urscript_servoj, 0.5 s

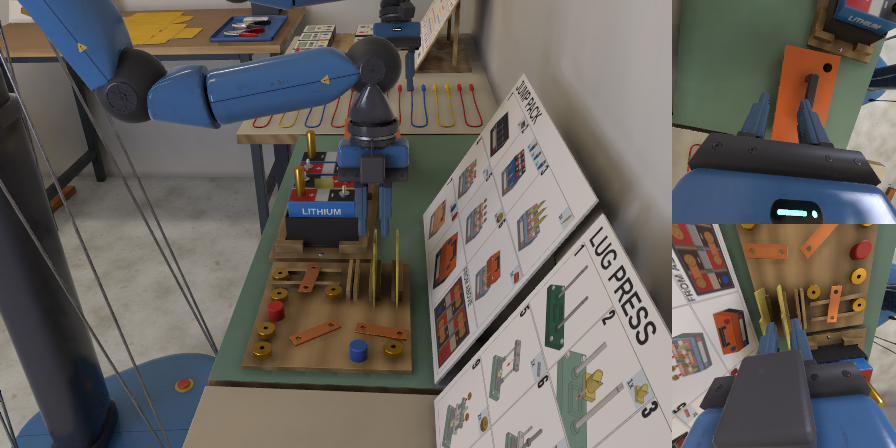R joints 2 20 79 -8 -100 92, 556 -265 114, -1 -15 -99, -100 10 0, 21. L joints 9 37 57 24 -98 81, 636 218 160, -2 -41 -91, -100 4 0, 40. Torso joints 843. Base. Camera 513 -1028 570, -1 86 -51, 100 -1 -4
servoj([0.0349, 0.3525, 1.3830, -0.1480, -1.7403, 1.6067]) # right
rq_move(198) # right
servoj([0.1650, 0.6454, 0.9934, 0.4147, -1.7163, 1.4141]) # left
rq_move(145) # left
set_torso([0.843])
set_base([0.000, 0.000, 0.0000])

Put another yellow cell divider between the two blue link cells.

servoj([0.0329, 0.3531, 1.3137, -0.1520, -1.6730, 1.6239]) # right
rq_move(255) # right
